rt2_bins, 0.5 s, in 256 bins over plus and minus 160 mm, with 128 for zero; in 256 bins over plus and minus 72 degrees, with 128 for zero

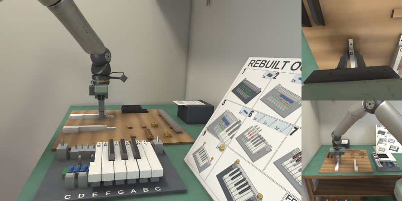R 503 -343 26, 0 0 -100, -100 0 0, 25. Base. Camera -345 -347 262, 95 -22 -21, -21 -98 4

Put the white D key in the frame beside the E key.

0 128 128 127 128 128 128 255 128 128 128
